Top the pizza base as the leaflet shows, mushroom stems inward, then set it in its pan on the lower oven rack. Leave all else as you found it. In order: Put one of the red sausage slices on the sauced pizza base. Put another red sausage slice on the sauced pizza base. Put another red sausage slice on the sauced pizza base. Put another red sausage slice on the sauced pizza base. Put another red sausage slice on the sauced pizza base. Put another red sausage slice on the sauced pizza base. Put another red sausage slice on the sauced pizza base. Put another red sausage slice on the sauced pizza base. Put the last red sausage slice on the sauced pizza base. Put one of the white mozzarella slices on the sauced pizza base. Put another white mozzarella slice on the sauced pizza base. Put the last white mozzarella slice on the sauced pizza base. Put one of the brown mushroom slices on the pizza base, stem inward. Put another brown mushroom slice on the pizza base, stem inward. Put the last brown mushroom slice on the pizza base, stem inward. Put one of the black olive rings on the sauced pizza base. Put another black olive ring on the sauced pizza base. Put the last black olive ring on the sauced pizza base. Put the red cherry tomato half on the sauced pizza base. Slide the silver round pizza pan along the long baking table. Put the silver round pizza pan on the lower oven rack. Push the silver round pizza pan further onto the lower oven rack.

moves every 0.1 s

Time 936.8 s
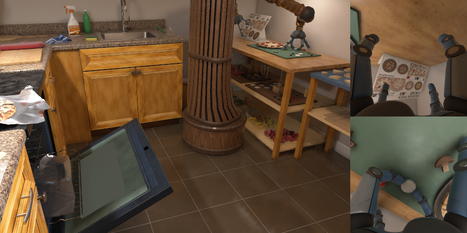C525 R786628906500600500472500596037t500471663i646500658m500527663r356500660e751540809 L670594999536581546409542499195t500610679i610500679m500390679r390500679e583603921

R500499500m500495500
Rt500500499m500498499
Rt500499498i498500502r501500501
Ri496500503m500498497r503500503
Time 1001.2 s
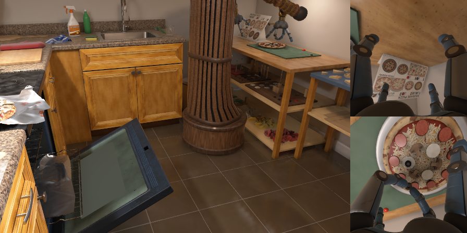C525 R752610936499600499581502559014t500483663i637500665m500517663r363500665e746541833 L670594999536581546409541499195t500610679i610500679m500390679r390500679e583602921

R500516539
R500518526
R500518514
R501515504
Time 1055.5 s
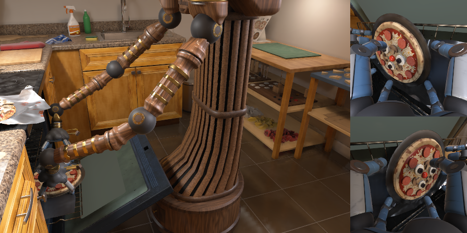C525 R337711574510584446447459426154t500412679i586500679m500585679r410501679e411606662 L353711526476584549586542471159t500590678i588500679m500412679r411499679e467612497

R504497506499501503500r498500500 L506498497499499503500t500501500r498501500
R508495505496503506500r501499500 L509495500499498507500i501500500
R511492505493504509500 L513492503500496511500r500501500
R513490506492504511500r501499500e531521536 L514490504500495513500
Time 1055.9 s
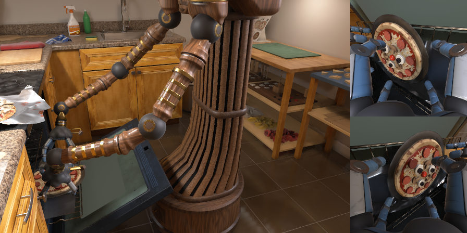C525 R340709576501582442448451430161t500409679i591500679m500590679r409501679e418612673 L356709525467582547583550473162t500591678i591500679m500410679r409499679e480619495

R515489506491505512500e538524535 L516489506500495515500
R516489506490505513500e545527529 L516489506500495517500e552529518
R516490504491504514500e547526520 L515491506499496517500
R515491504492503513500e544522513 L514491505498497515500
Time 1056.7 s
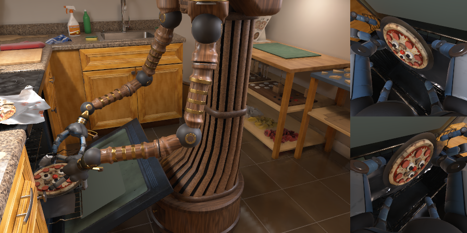C525 R349701578470563429463423447162t500409679i591500679m500590679r409500679e451629689 L365702529434563540560577478162t500591678i591500679m500410679r409500679e513638514

R497500491 L491501505500500500500
R491500494 L489499498
R487499495 L487498495
R487498495500500501500 L487499496
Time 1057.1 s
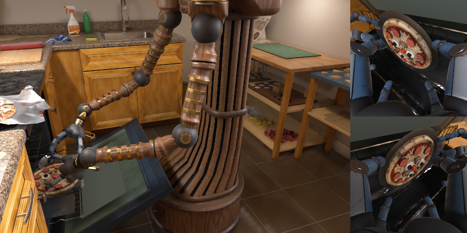C525 R346702574470564429463424447162t500409679i591500679m500590679r409500679e446628686 L360702530434564541560577478162t500592678i591500679m500410679r409500679e508636509

R487498496 L488499496t500499501
R488499496 L489498496
R491499496 L491498496
R493498498 L493498497
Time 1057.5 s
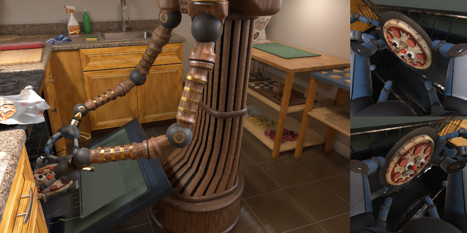C525 R340702572470563429464423447162t500409679i591500679m500590679r409500679e440626684 L355702528434564541560577478162t500591679i591500679m500410679r409500679e503633505

R497499499t500501500 L496499499t500499500
hold
hold
Rt500501501
Lt500499500
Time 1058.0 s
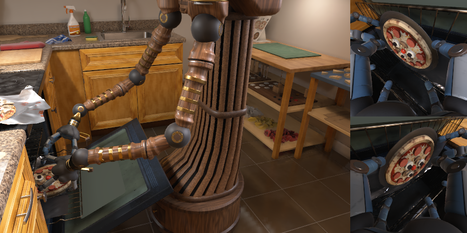C525 R339702572470563429464423447162t500409679i591500679m500590679r409500679e439625683 L353702528434563540560577478161t500591679i591500679m500410679r409500679e501633504

hold
Rt500501500 Lt500499500
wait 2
R509497504500500499500m500501500 L510497503m500499500r499500500
R519494509t500498500i502500500m500502500r499500501e515505512 L521494506501500499500t500502500i502500500m500498500r498500500
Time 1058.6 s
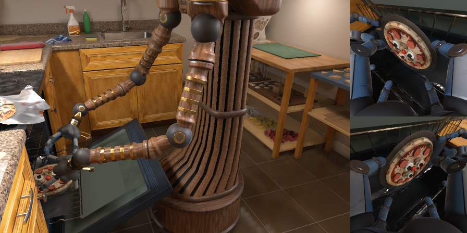C525 R342701573470564429463424447162t500410679i591500679m500591679r409500679e441626684 L356701528434564541561576478161t500590679i591500679m500409679r409500679e503633506

R526489513500500498500r499500501 L529490507501500498500
R529486515500500497500t500497500i503500500m500503500r497500500 L532486506502500498500t500503500i502500500m500497500r498500500e528512522
R530483516500500496500t500497500i503500500 L533483506503500497500t500503500i503500500m500497500r497500500
R529478517500499495500t500497500m500503500r497500500 L533479504503500496500i502500500
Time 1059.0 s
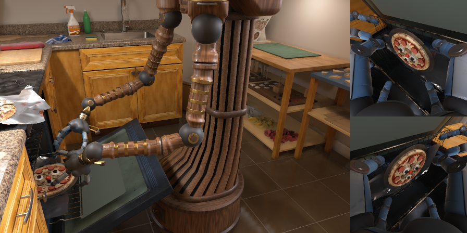C525 R354694580472565429460425447168t500406679i594500679m500594679r406500679e454629691 L370695531437565542563575480168t500594679i594500679m500406679r406500679e516639517

R527474516500499494500t500497500i503500500m500503500r497500500 L532474503503500495500t500503500i504500500m500497500r496500500
R525471516500499494500e512496522 L529470502503500495500i502500500r498500500
R522468515501499495500t500497500i503500500m500503500r497500500 L526467502503500495500t500503500i504500500m500496500r497500500
R519465513501499495500 L523465501502501496500i502500500m500498500
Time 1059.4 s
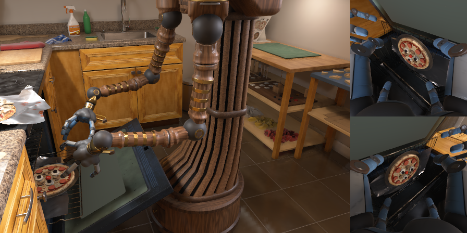C525 R365681587477567430454429447175t500402679i597500679m500597680r403500679e462629700 L383681531440567544568571484175t500597679i597500679m500403679r403500679e521643536

R516465510500499496500t500498500i503500500m500503500r497500500 L519466501502501497500t500503500i503500500m500497500r497500500
R513467508500499497500 L516468500502501497500
R510472506500499497500 L513472501t500501500
R507477504 L509477500501500498500
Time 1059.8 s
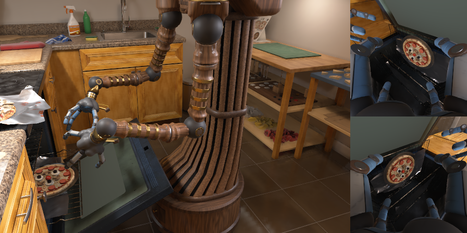C525 R370668590480568430451431447179t500401679i599500679m500599680r400500679e463626707 L389668532443568546570570485179t500600679i599500679m500401679r401500679e522643542

R505486502 L505486501
hold
hold
hold
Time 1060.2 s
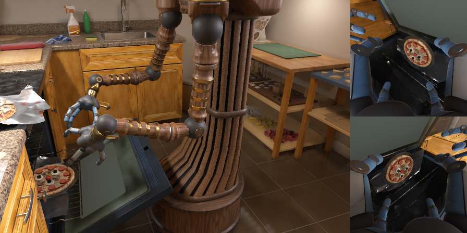C525 R371666590481568429451431446179t500401679i599500679m500599680r400500679e463626708 L389666532443568546571569485179t500600679i599500679m500401679r401500679e522643541

hold
hold
hold
hold
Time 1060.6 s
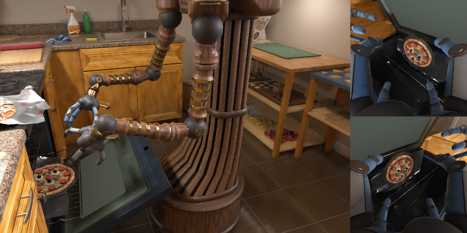C525 R371666590481568429451431446179t500401679i599500679m500599680r400500679e463626708 L390666532443568546571569485179t500600679i599500679m500401679r401500679e522643541

hold
hold
hold
hold
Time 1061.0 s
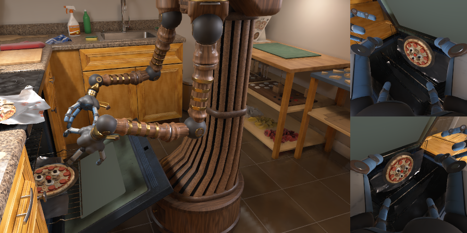C525 R371666590481568429451431446179t500401679i599500679m500599680r400500679e463626708 L390666532443568546571569485179t500600679i599500679m500401679r401500679e522643541

done
